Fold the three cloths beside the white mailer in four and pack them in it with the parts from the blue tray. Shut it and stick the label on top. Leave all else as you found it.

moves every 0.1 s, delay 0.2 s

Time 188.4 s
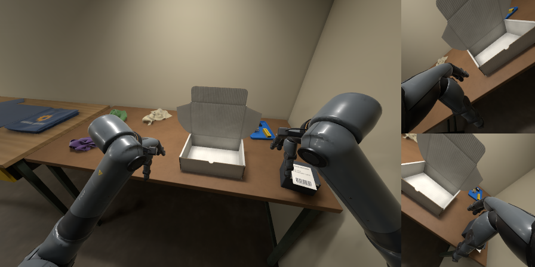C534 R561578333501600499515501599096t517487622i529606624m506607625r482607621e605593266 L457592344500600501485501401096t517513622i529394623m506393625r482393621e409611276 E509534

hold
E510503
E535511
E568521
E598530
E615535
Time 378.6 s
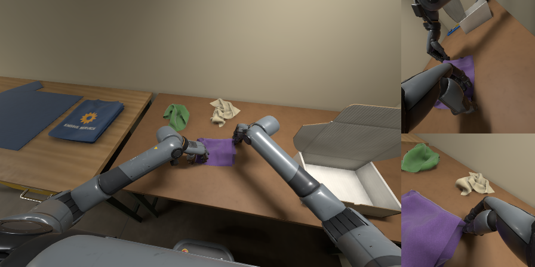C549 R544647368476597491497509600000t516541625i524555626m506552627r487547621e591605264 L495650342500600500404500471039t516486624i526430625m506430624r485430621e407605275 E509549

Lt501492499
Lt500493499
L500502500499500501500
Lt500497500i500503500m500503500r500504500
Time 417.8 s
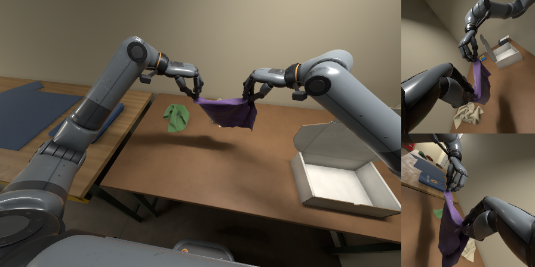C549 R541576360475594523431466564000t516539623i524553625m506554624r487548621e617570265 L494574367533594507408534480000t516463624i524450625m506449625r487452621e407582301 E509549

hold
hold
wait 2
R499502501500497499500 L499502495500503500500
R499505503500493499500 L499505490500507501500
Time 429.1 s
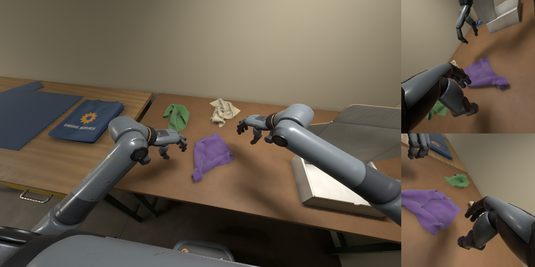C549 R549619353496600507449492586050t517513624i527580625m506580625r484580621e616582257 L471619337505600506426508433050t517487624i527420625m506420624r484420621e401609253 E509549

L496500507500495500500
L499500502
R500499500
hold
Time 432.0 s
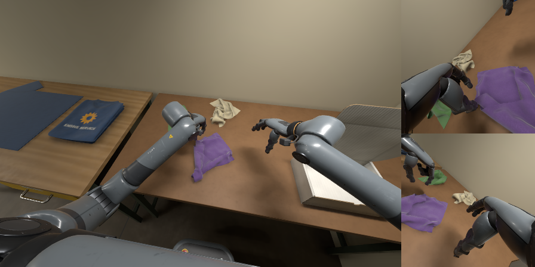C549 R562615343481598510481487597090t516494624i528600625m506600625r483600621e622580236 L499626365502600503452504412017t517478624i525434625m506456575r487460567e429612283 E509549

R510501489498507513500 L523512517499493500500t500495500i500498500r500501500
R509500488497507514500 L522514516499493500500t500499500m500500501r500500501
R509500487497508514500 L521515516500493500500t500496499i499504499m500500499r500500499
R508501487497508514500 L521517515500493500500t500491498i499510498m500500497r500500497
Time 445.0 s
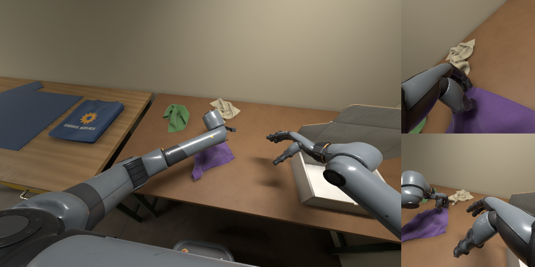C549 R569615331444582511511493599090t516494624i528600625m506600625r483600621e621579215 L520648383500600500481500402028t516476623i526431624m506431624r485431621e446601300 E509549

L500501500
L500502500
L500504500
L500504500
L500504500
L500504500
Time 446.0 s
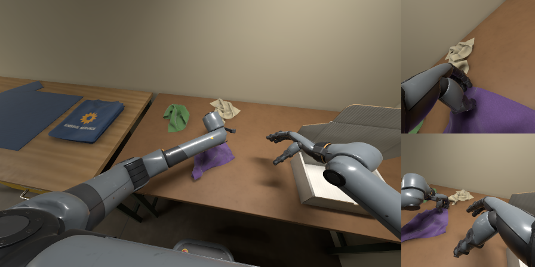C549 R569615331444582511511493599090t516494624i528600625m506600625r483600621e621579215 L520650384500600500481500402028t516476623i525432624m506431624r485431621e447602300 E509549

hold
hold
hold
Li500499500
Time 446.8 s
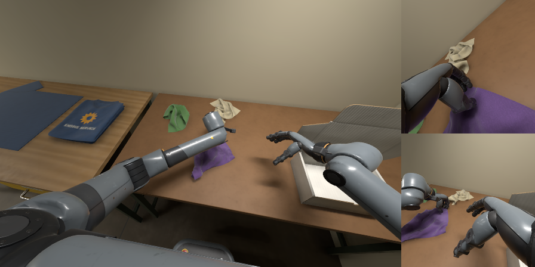C549 R569615331444582511511493599090t516494624i528600625m506600625r483600621e621579215 L520650384500600500481500402020t517472623i525436625m506434624r486435621e447602299 E509549

Lt500496500m500505500r500505500
L500503500m500504500r500505500
Lt500496500i500504500m500504500r500506500
L500504499t500496500m500504500r500506500
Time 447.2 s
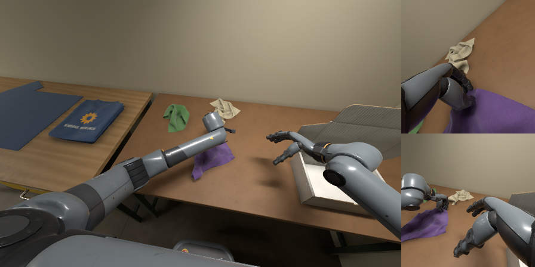C549 R569615331444582511511493599090t516494624i528600625m506600625r483600621e621579215 L520650384500600500481500402011t517468624i525441624m506440624r486441621e447602299 E509549

Lt500495500i500504500m500504500r501506500
Lt500495500i500504500m500504500r501506500
Lt500494500i500504500m500505500r501506500
Lt500494499i500504500m500505500
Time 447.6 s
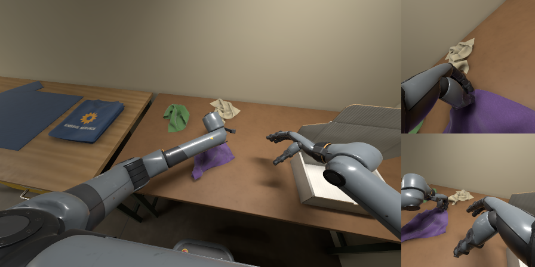C549 R569615331444582512511493599090t516494624i528600625m506600625r483600621e621579216 L520650384500600500481500402004t517465624i524445624m506444624r487448621e447602300 E509549

L499504501t500493499i500504500m500505500r500503499
Lt500492499i500505499m500505500
L499503501m500504500
Lt500493500
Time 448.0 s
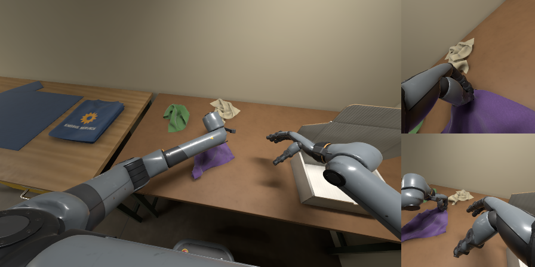C549 R569615331444582511511493599090t516494624i528600625m506600625r483600621e621579215 L520650384500600500481500402000t517461624i524450624m506450625r487452621e447602300 E509549

Lt501492498m500502499
Lt502484494i499507497m500505497
Lt503478490i499512495m500507496
Lt503479491m500507497
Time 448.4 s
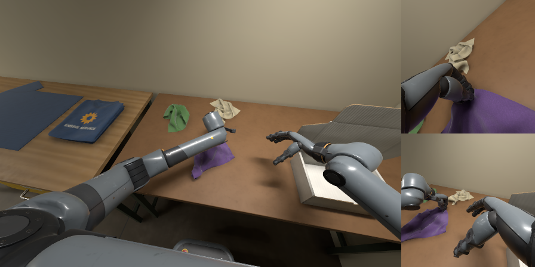C549 R569615331444582512511493599090t516494624i528600625m506600625r483600621e621579215 L520650384500600500481500402000t516458624i524450624m506452624r487452621e447602300 E509549

hold
hold
hold
L500504500
hold
Li499512495
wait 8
L498499499
L497494497501499500500
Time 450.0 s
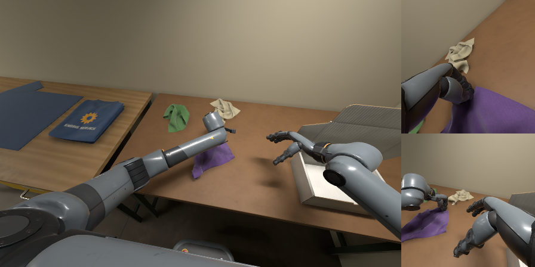C549 R569615331444582511511493599090t516494624i528600625m506600625r483600621e621579215 L520650384500600500481500402000t516458624i524450625m506453624r487452621e447602300 E509549

L496488496
L496482494502499500500
L495480492502499499500
L495480492502499499500t503480492
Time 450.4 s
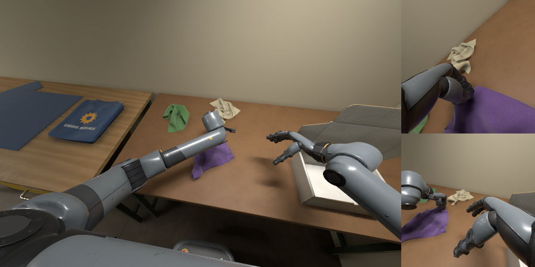C549 R569615331444582511511493599090t516494624i528600625m506600625r483600621e621579215 L518645381500600502482502402000t516457624i524450625m506453624r487453621e444603298 E509549

L495480493502499500500
L496480494501499500500t501500500i500501500m500496500r500496500
L496480493501499500500i500499500
L495480493502499500500
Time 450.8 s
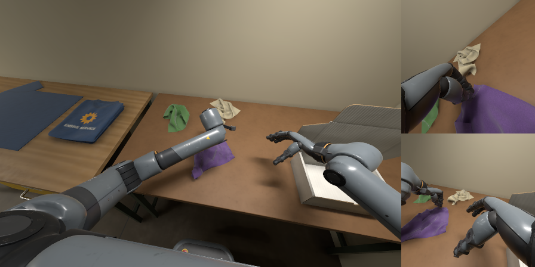C549 R569615331444582511511493599090t516494624i528600625m506600625r483600621e621579215 L517637378501600505484505401000t516458624i524449625m506452624r487452620e440603297 E509549

L495480493502498500500t500497499i500501499m500499500
L495481493t501498499i500499500
L496485494501499500500e494497502
L498489496
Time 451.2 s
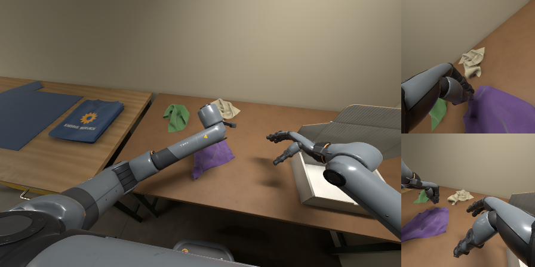C549 R569615331444582511511493599090t516494624i528600625m506600625r483600621e621579215 L514628375501600508486508401000t515460624i524451625m506449624r487449621e438604297 E509549

L499494498t501496499i500498500
Li500498500
hold
hold
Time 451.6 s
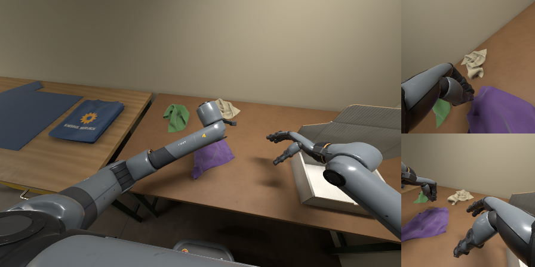C549 R569615331444582511511493599090t516494624i528600625m506600625r483600621e621579215 L514625374501600508486508401000t515461624i524451624m506449624r487449621e436603297 E509549

hold
Li500497500
Lt501497499i500497500
Li500497500
Li500497500
Lt501496499i500497500
Li500497500
Li500497500
Li500497500
Lt501497499i500497500
Li500497500
Li500497500
Li500497500
Lt501496499i500497500
Li500497500
Li500497500
Li500497500
Lt501497499i500497500
Li500497500
Li500497500
Lt501496499i500497500
Li500497500
Li500497500
Li500497500
Li500497500
Li500497500
Lt501497499i500497500
Li500497500
Li500497500
Li500497500
Li500497500
Li500497500
Li500497500
Lt501496498i500497500
Li500497500
Li500497500m500501500
Lt501495499i500497500
L500501501t500498499i501494501m500498500r500498501
L501503502500498500500t500509501i501485502m500493501r499489501
L503506502499496500500t500521501i502476502m500482501r499483501
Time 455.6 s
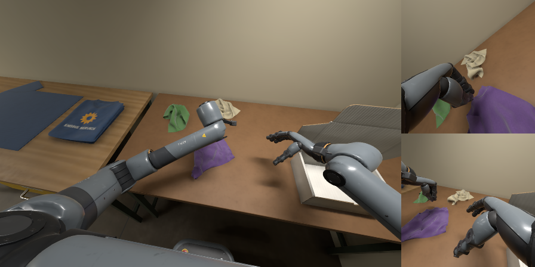C549 R569615331444582511511493599090t516494624i528600625m506600625r483600621e621579215 L514625374501600508486508401000t515461623i524451625m506449624r487448621e436603297 E509549

L504509503499495500500t501523500i502476499m500481500r498482500
L505510504499495500500t501515499i501484499m500487499
L505510505499494500500i501493499m500490500r499491499
L505510505499494500500t500501500
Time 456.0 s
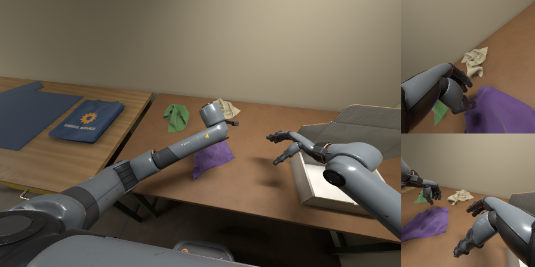C549 R569615331444582511511493599090t516494624i528600625m506600625r483600621e621579215 L516629376501600507494507400040t516483623i526423625m506429624r485428621e440603298 E509549

L505511504499494500500
L504511504499494500500i500501500r500499500
L505510504499495500500t501499500
L505510505499495500500
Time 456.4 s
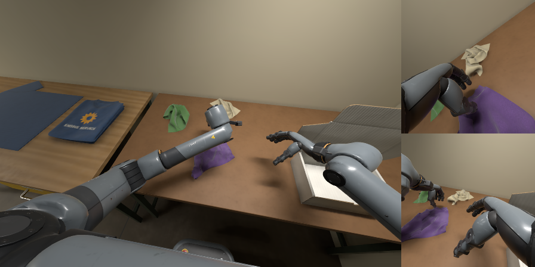C549 R569615331444582511511493599090t516494624i528600625m506600625r483600621e621579215 L518634378500600505503505400043t516484623i526423625m506424625r485424621e445603298 E509549

L505511504498494500500i500501499
L504511504498494500500
L505510504499495500500e508495505
L505510505499494500500e507492507
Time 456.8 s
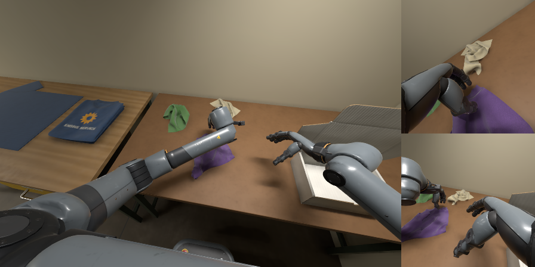C549 R569615331444582511511493599090t516494624i528600625m506600625r483600621e621579215 L520638380500600502510502401042t517483623i526424624m506424625r485424621e450602299 E509549

L504510505499494500500e508493506
L504509504499495500500e509495504
L503507503499496500500e508497502
L502504502e505498501
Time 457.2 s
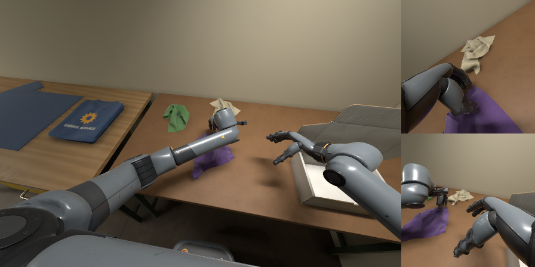C549 R569615331444582511511493599090t516494624i528600625m506600625r483600621e621579215 L522643382500600500519501402042t517483623i526424624m506424625r485424621e454599301 E509549

hold
hold
hold
L500508499500499499500
L500515499
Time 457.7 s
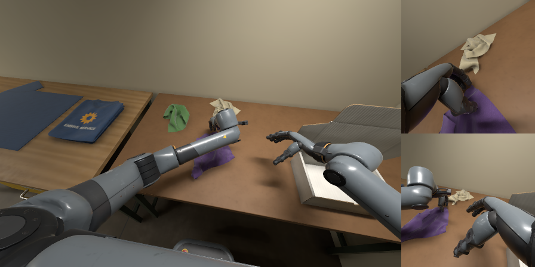C549 R569615331444582511511493599090t516494624i528600625m506600625r483600621e621579215 L522644382500600500520500402042t517483623i526424624m506424625r485424621e455599301 E509549

L500512499
hold
hold
hold
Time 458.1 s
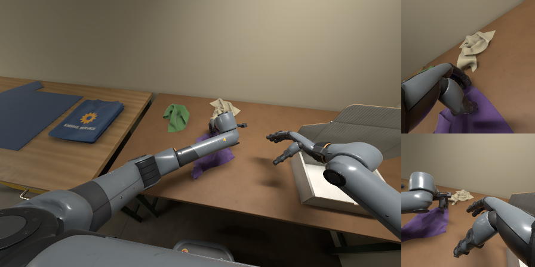C549 R569615331444582511511493599090t516494624i528600625m506600625r483600621e621579215 L522648382500600500521500402042t517483623i526424624m506424625r485424621e456600300 E509549

L500501500
L500503500
L500504500
L500504500
L500504500
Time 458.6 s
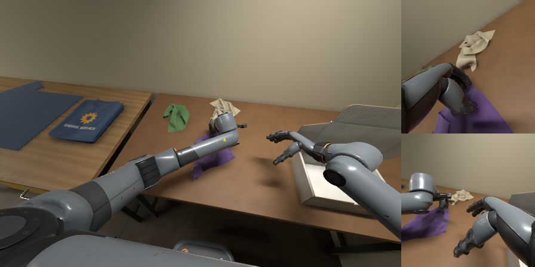C549 R569615331444582511511493599090t516494624i528600625m506600625r483600621e621579215 L522649382501600500521500402042t517483623i526424624m506424625r485424621e456600300 E509549

L499504500
L499504500
L499505500
L500500500
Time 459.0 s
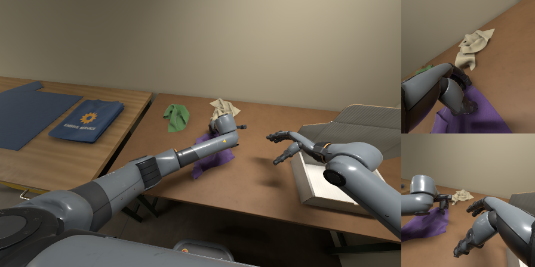C549 R569615331444582511511493599090t516494624i528600625m506600625r483600621e621579215 L522650382501600500521500402042t517483623i526424624m506424625r485424621e456600300 E509549

Lm500499500
hold
hold
hold
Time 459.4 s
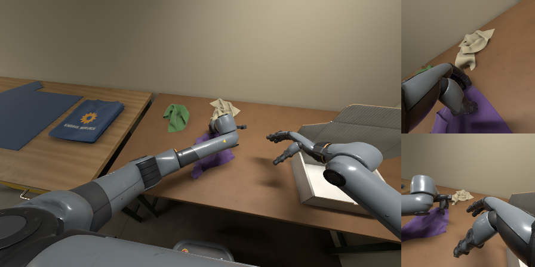C549 R569615331444582511511493599090t516494624i528600625m506600625r483600621e621579215 L522650382500600500521500402042t517483623i526424624m506425624r485424621e456600300 E509549

hold
Lt500498500i500501500m500501500r500502500
L499501500t500495500i500504500m500504500r500505500
L499502500
L500503500t500496500i500504500m500504500r500505500
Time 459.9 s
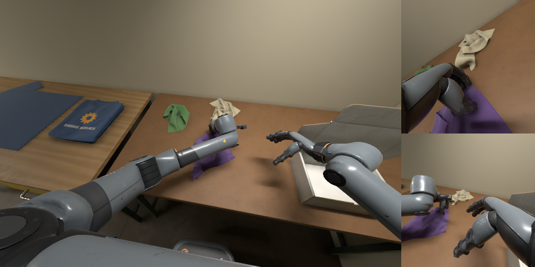C549 R569615331444582511511493599090t516494624i528600625m506600625r483600621e621579215 L522650382501600500521500402039t517481623i526426624m506425624r485426621e456600300 E509549

Lt500496500i500504500m500504500r500505500
Lm500504500r500505500
Lt500496500i500503500m500504500r500505500
L499504500t501496500i500503500m500504500r500504500
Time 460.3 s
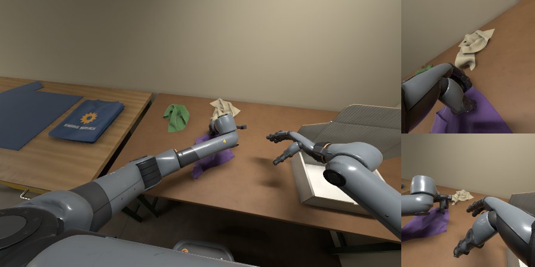C549 R569614331444582511511493599090t516494624i528600625m506600625r483600621e621579215 L522650382501600500521500402031t516478623i526430624m506431624r486432621e456600300 E509549

Lt501495500i500503500m500504500r500504500
Lt501495500i500503500m500504500r500505500
Lt501495500i500503501m500504501
Lt500494500i500503501m500504501r500505500
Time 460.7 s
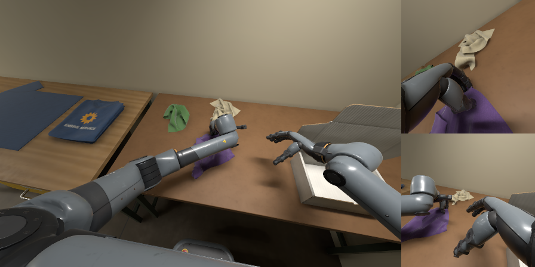C549 R569614331444582512511493599090t516494624i528600625m506600625r483600621e621579216 L522650382501600500521500402023t516475624i525434624m506436624r486439621e456600300 E509549

Lt500494500i500504500m500505500r500505500
Lt500494500i499506500m500505500r500505500
L500504499t500494500i499506500m500505500r500505500
Lt501494500i499506500m500505500r500505500
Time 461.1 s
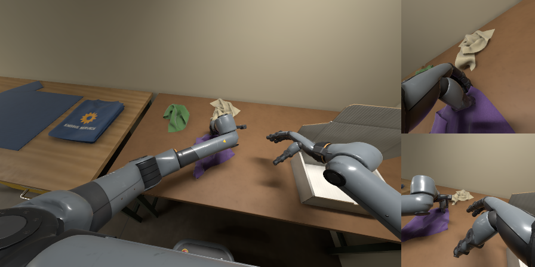C549 R569615331444582511511493599090t516494624i528600625m506600625r483600621e621579215 L522650382501600500521500402013t516469624i525438625m506441625r487444621e456600300 E509549

L499504500t501494500i499506500m500505500r500505500
Lt501494500i499506500m500505500r500505500
Lt500493500i499507500m500505500r500504500
Lt500492499i499508498m500506499
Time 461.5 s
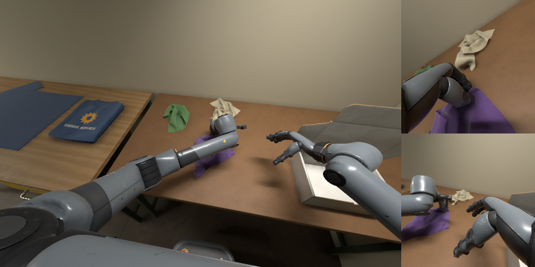C549 R569614331444582511511493599090t516494624i528600625m506600625r483600621e621579215 L522650382501600500521500402002t517464624i524445626m506447625r487450621e456600300 E509549

L499504500t501489497m500504498
Lt502481494i499510497m500507497
Lt503473490i499513495m500509496
hold
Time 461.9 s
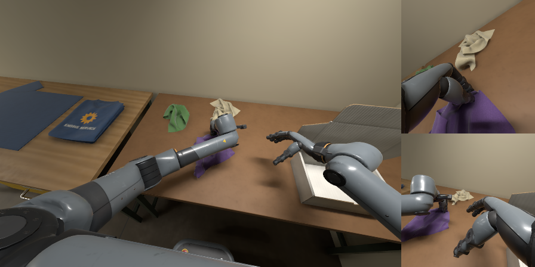C549 R569614331444582511511493599090t516494624i528600625m506600625r483600621e621579215 L522650382501600500521500402000t516464625i524449625m506448626r487452621e456600300 E509549

hold
L499504500
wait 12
L498500498500501500500
L496495497501502500500
L494488496502504500500
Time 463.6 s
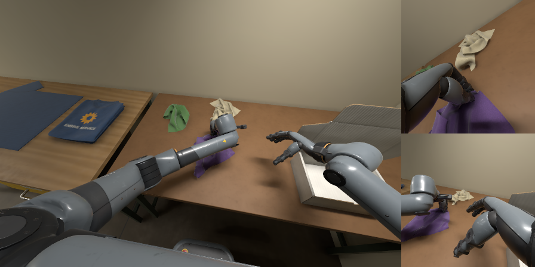C549 R569615331444582511511493599090t516494624i528600625m506600625r483600621e621579215 L522650382501600500520500402000t516464625i524449625m506448626r487452621e456600300 E509549

L494482494502505500500
L493480493501506501500
L494480494501506500500
L493481494502506500500
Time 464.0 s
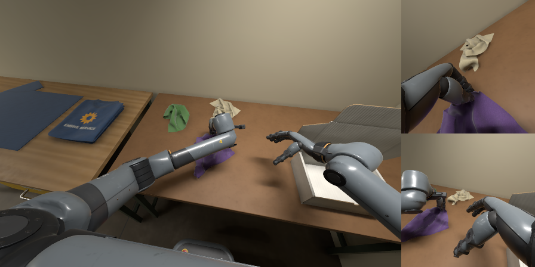C549 R569614331444582511511493599090t516494624i528600625m506600625r483600621e621579215 L520643380500600503513503401000t516464625i524449625m506449626r487452621e450602299 E509549

L493481494502506501500
L493480494502506501500
L493480494501505500500
L493481494501505500500e486497502
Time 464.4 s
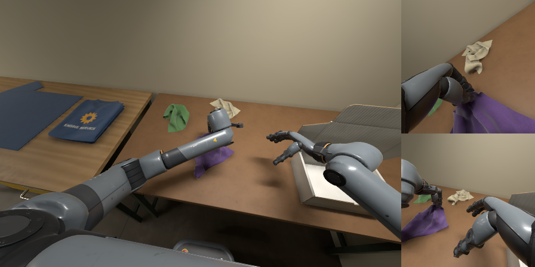C549 R569615331444582511511493599090t516494624i528600625m506600625r483600621e621579215 L516633377500600507503507400000t516463625i524449625m506449626r487452621e443602299 E509549

L494481494502506500500
L495485495501505500500
L496489497501503500500
L498494499
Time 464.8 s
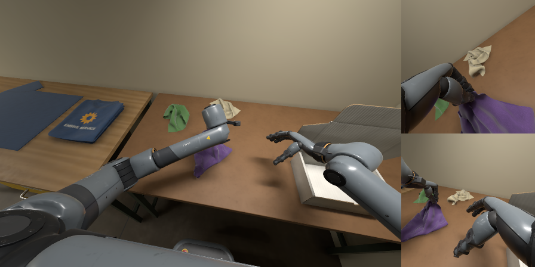C549 R569614331444582511511493599090t516494624i528600625m506600625r483600621e621579215 L514626374501600509496509400000t516463625i524449625m506449626r487452621e437601299 E509549

L500498499500501501500
L500500500
hold
hold
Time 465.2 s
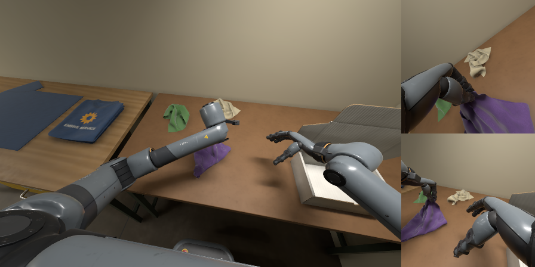C549 R569615331444582511511493599090t516494624i528600625m506600625r483600621e621579215 L514625374500600509495509401000t516463625i524449625m506449626r487452621e437601299 E509549

hold
hold
L499490497501501499500
L498479494503502499500
L496467492506503499500
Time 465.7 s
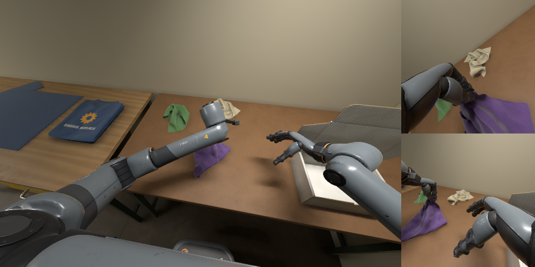C549 R569615331444582511511493599090t516494624i528600625m506600625r483600621e621579215 L513622373501599510494510401000t516463625i524449625m506449626r487452621e436601299 E509549

L495459490508504499500
L495455489508505499500e487493504
L495454489507505499500e488491505
L496455490507505499500e492491505
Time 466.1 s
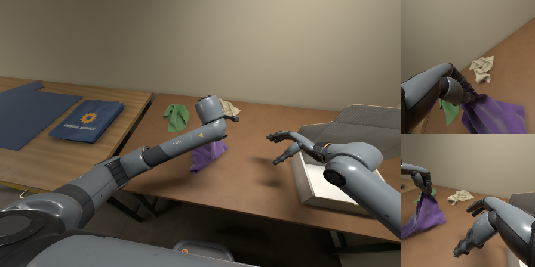C549 R569614331444582511511493599090t516494624i528600625m506600625r483600621e621579215 L512607370503598520489520403000t516463625i524449625m506449626r487452621e432599300 E509549

L496454490508505499500e494491506
L497454491508504499500e495490508
L498454492508505498500
L498454493509505498500
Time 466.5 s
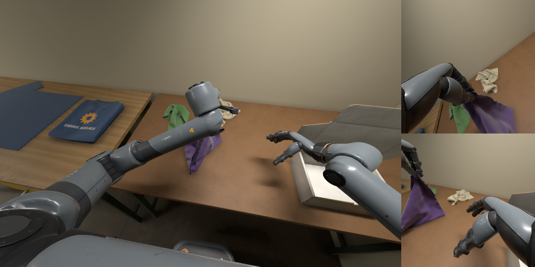C549 R569615331444582511511493599090t516494624i528600625m506600625r483600621e621579215 L510585366507594532482533407000t516463625i524449625m506449626r487452621e429595302 E509549

L498455493510505497500
L498454494510506496500
L498454494511506495500
L499455494512506495500e494489506
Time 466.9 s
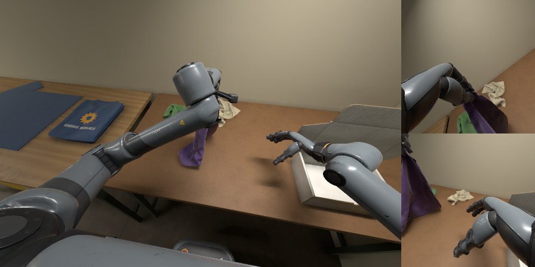C549 R569615331444582511511493599090t516494624i528600625m506600625r483600621e621579215 L510567363514589543477545414000t516463625i524449625m506449626r487452621e427591305 E509549

L500455494512506496500
L500454495511506496500
L500454495511507495500
L500455495512507495500
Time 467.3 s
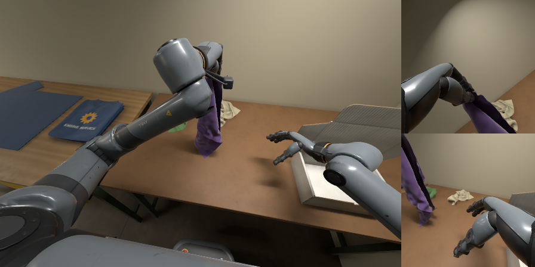C549 R569614331444582511511493599090t516494624i528600625m506600625r483600621e621579215 L510547361524579556473561426000t516463625i524449625m506449626r487452621e426586308 E509549

L500455496512506495500
L501455496512506495500e500486507
L502456497511506495500
L502465498509505496500
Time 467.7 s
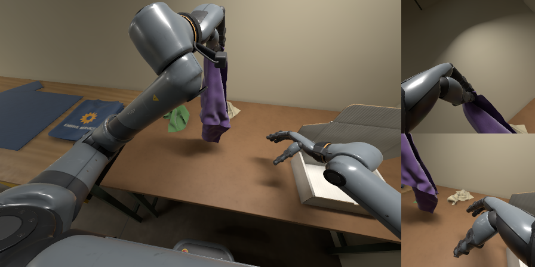C549 R569614331444582511511493599090t516494624i528600625m506600625r483600621e621579215 L511527360535566566471575440000t516463625i524449625m506449626r487452621e426581311 E509549

L501474499507503497500
L500486499504502498500
hold
hold
